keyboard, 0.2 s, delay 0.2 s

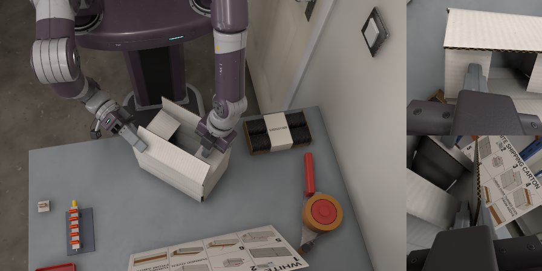R -151 1027 443, 73 22 -65, -25 -79 -55, 13. L 25 1028 427, -21 97 -14, -79 -8 61, 0. Base. Camera 1205, 1 91 42, 100 -1 0

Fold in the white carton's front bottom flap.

R> z15
